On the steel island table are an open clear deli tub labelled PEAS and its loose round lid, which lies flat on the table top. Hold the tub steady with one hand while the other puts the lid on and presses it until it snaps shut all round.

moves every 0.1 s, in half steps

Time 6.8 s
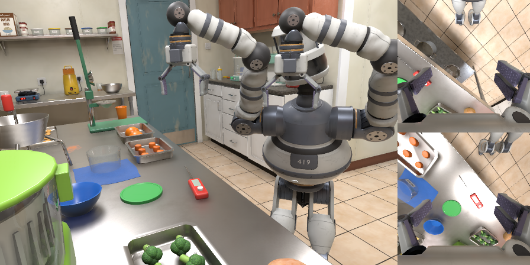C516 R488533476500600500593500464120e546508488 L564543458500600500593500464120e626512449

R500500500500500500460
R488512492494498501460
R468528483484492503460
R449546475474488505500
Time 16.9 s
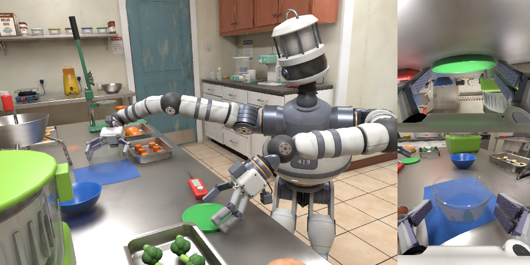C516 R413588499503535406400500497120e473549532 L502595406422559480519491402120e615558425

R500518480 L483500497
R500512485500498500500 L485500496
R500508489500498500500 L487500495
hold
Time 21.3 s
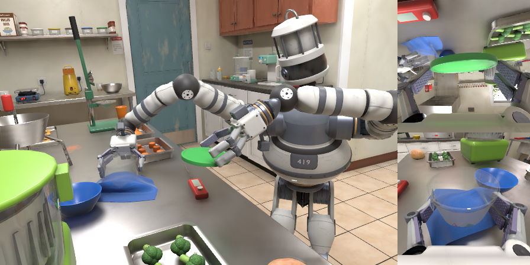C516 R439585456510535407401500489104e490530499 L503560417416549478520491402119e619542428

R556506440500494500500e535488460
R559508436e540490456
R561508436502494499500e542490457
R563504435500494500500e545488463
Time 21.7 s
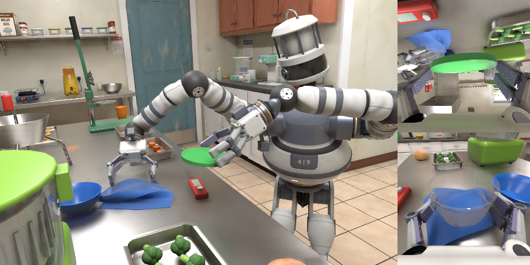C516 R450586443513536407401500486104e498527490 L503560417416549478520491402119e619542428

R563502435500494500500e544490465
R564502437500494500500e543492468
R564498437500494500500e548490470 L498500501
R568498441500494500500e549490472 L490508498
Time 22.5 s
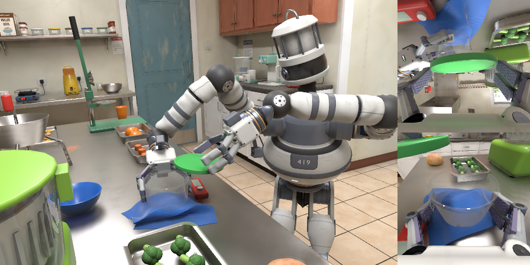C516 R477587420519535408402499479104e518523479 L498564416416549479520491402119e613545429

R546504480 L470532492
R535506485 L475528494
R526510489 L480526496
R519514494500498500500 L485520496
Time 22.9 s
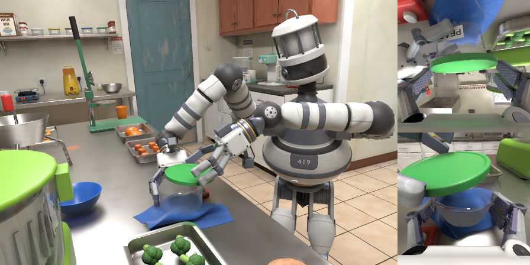C516 R485588417520536409402499478104e523522477 L492570414416549478520491402119e608549431

R512516497 L488516497
R505510498 L493510499
hold
L500500500
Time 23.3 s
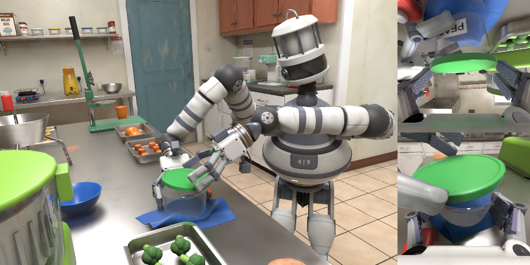C516 R487590416521535409403499478104e523523477 L491573414416549478520491402119e607550432

hold
hold
L500510500
L499518498
L499520498
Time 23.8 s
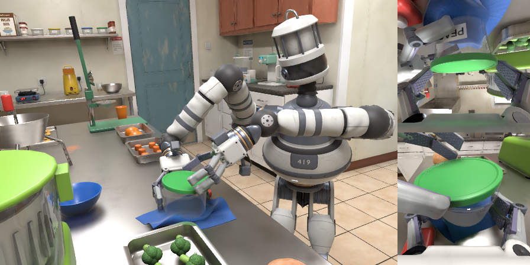C516 R487590416521535409403499478104e523523477 L491575414416549478520491402119e607551432

L497514499501500497500
L493508499
L490504498
L489500494
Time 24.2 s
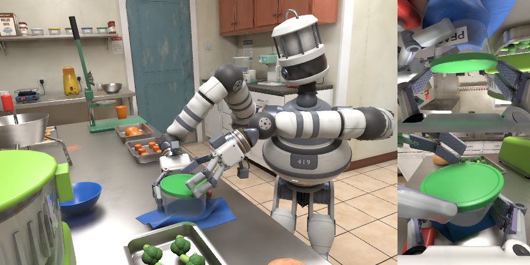C516 R487590416521535409403499478104e523523477 L489576413416550478520491402119e605552432

L487500495
L489502496500498496500
L494504496502498490500
L497506497503498488500
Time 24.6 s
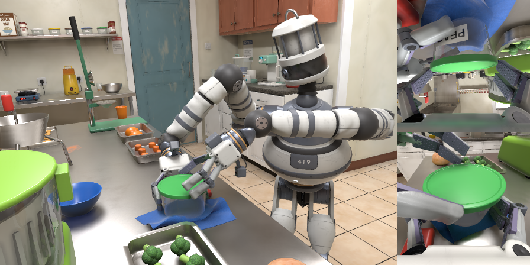C516 R486590416521536409402500478104e523523477 L488577413419554479519492402119e602552435

L499508498503498488500
L499508498
hold
hold
hold
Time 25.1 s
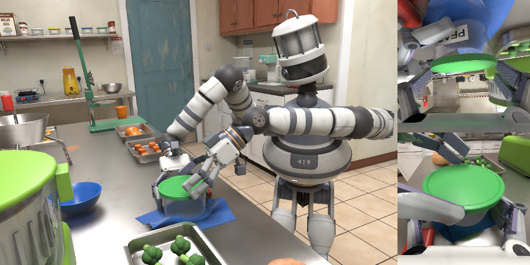C516 R486590416520536409402500478104e523523477 L488577413421558479519491402119e600552437

L500500500500500500500
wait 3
L500500500
hold
hold
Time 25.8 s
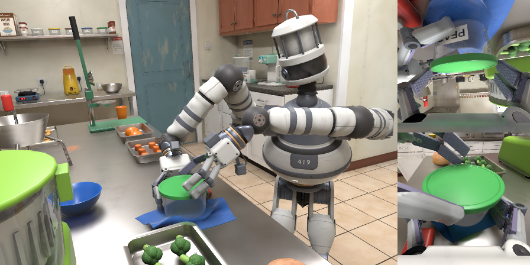C516 R487590416521535409403500478104e523523477 L488577413421558479519491402119e600552436

hold
L500500500
hold
hold
hold
L500500500500500500510
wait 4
L502502499
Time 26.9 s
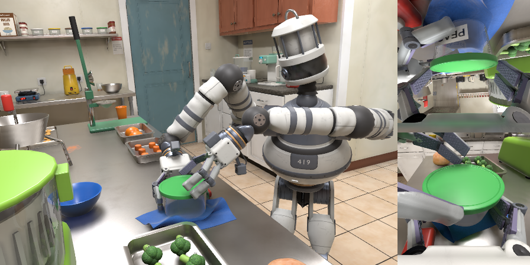C516 R487590416521535409403499478104e523523477 L488577413421558479519491402120e600551436

L506504499501500497500
L512502501
L514494502
L510476502
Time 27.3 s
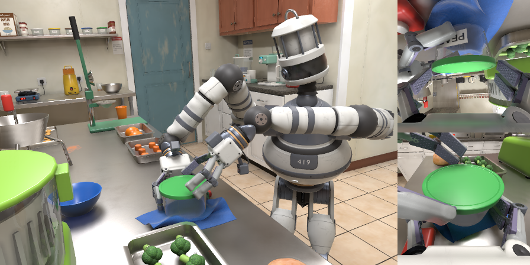C516 R487590416521535409403499478104e523523477 L490577413422558479519491402120e602550435

L503462501
L501470502
hold
hold
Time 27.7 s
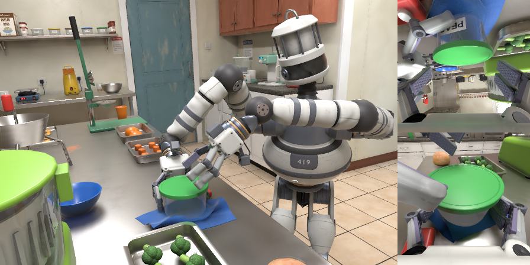C516 R487590416521535409403499478104e523523477 L491572414422559479519491402120e602548436

hold
hold
L496498500504500500460
L493496499507500501460
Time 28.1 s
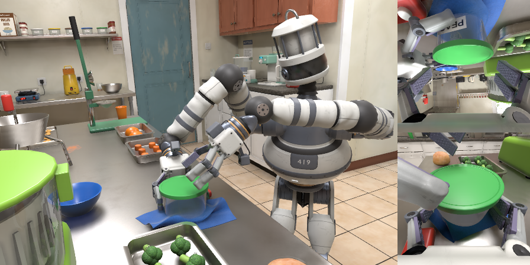C516 R487590416521536409403499478104e523523477 L490571414422559480519493402120e602548436

L491496500508500503460
L491494500508500503500
L490492498508500503460
L488496499507500501460
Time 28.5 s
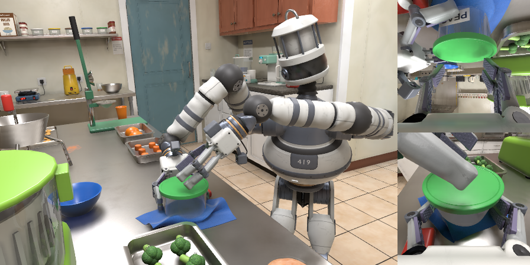C516 R487590416521536409403499478104e523523477 L488570413421559484519499402073e599549438

L493502499504500500460
L498508501503500501460
L500514500501500502460
L500518500
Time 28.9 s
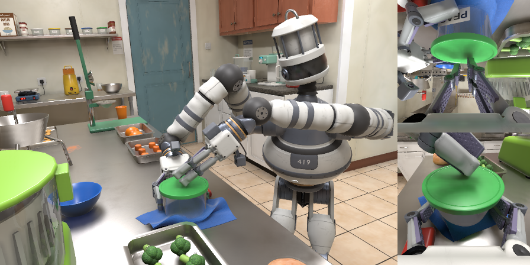C516 R487590416521536409403499478104e523523477 L488572413420558484519500402004e598550438

L499522503
L499524503
L499528503
L499532503
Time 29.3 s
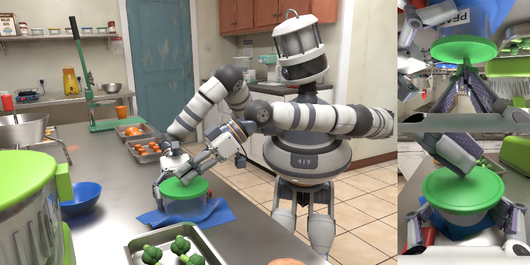C516 R487590416521536409403499477104e523523476 L488572413419556484519500402000e599551437

hold
hold
L497530503
hold
hold
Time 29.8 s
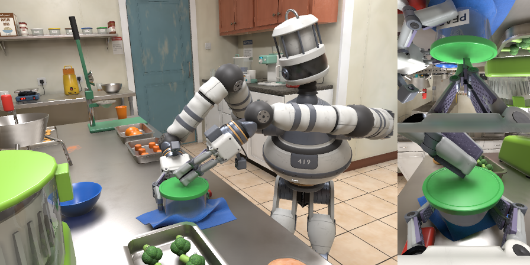C516 R487590416521536409403500478104e523523476 L488572413419556484519500402000e600551437

L500504504503500492540
L507478506503500492540
L525452511502500495540e520472495
R498498501 L547430512500500500540
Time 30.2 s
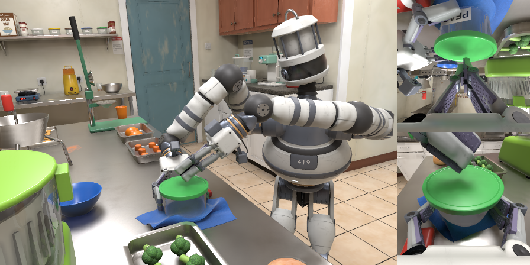C516 R487590416521535409403500477104e523523477 L490568414420559484520500402000e601548437

R488488503 L564434515500502500540
R473478508 L572446518502502499540
R449478518 L574454519501500497540
R430488529500502500500e453508517 L575458521501500497540e573470478
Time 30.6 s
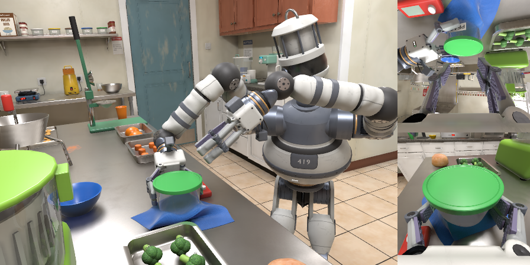C516 R481586418521536409403499477104e520522479 L504556418420558484520500402065e615539431

R416496546500506500500e443514519 L567466518502502499540
R412500559e441514524 L559474515502502499533
R415500571500508500500e440512531 L550480513
R421502579500508500500e441512535 L541484513
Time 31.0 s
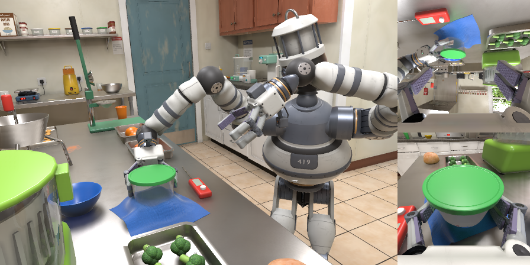C516 R464586429518536409402500480104e507524484 L516550421420558484519500402120e627535428

R427502581498508501500e445510540 L525492506
R426500579500506500500e444514542
R423504578500506500500e443520545
R421502577500506500500e444524547
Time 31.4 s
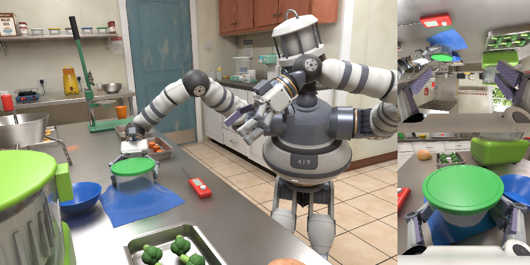C516 R449586446514536408401500484104e496527492 L519549422420558485519500402120e630535428

R420500575500508500500e445528549
R419500573500508500500e448532550
R419502573498508501500e448538554
R421502577498508501500
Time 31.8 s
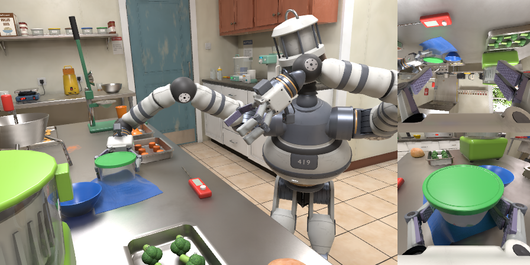C516 R432586461511536407401500488104e485534503 L519549422420558485519500402120e630534428

R429502582500508500500
R439498589500508500500
R450498590498508501500
R461502585498506501500 L500500500
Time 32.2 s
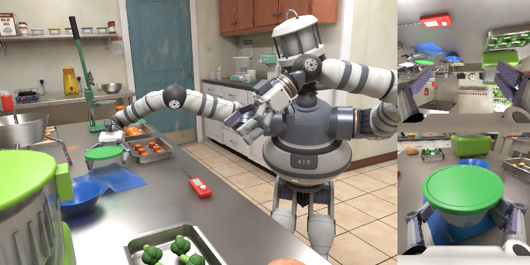C516 R420586479507536407400500493104e477541517 L519549422420559485519500402120e630535428

R470504575
R478506558
R482508543498502501500
R486512533
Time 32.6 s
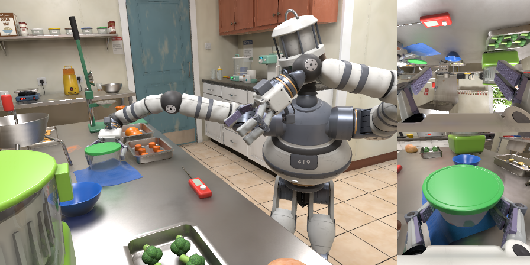C516 R415587493505536407400500494104e474547528 L519549422420559485519500402120e630535428

R491514524500502500500
R494516516
R497510508
hold
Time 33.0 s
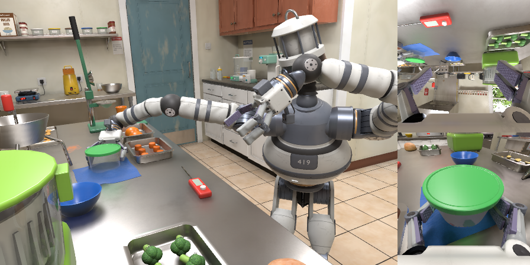C516 R413590496505536407400500495104e473551531 L519549422420559485519500402120e630535428

hold
hold
R499500498500500500516
hold
hold
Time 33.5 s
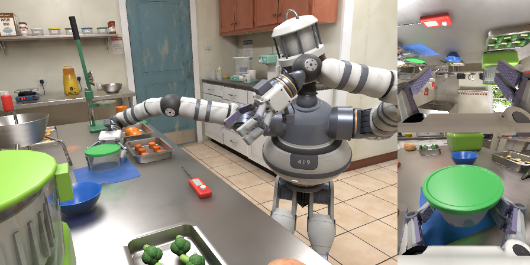C516 R413590496504536407400500495104e473551531 L519549422420559485519500402120e630535428

hold
hold
hold
hold
hold
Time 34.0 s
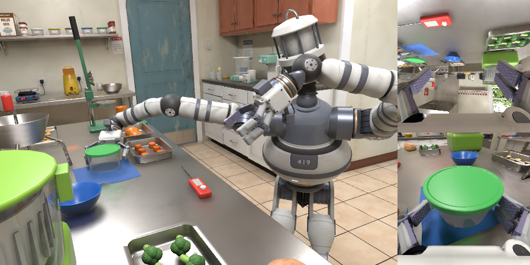C516 R413590496504536407400500495120e473551531 L519549422420559485519500402120e630535428

R500496509
R500490520500502500500e501498502
R499482533500506500500
R501472541500508500500
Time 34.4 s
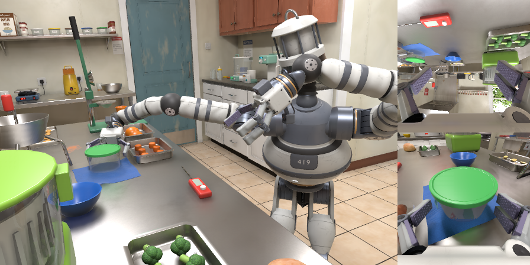C516 R413587501502536407400500498120e473550531 L519549422420559485519500402120e630535428

R502456549500508500500
R505442555500508500500
R508432551500508500500
R507430541498506501500
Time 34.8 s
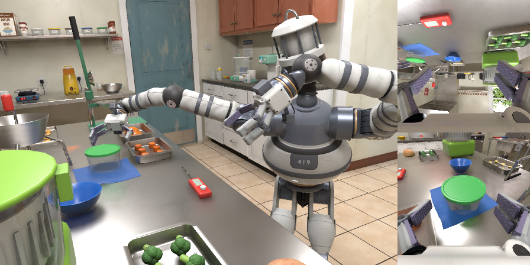C516 R414575512496536407400499504120e475543535 L519549422420559485519500402120e630535428

R505436531498504501500e509478511
R504444524499504498500e504488505
R503460516e503494501
hold
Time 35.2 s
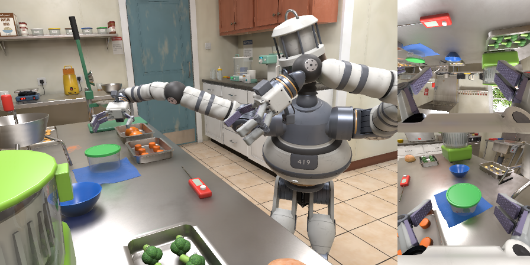C516 R415566516494536407400500507120e477540536 L519549422420559485519501402120e630535428

R500494500
hold
hold
hold
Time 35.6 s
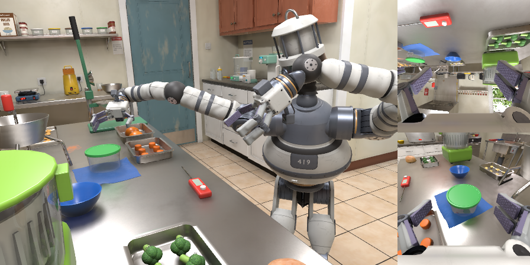C516 R415565516494536407400500506120e477540537 L519549422420559485519500402120e630534428

hold
hold
hold
hold
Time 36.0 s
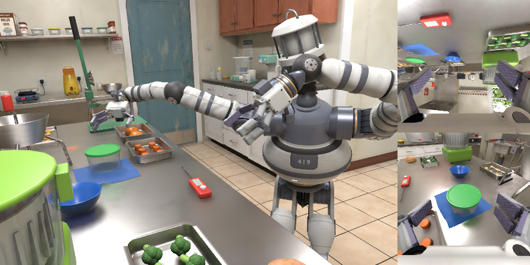C516 R415565516494536407400500506120e477540537 L519549422420559485519500402120e630534428

done
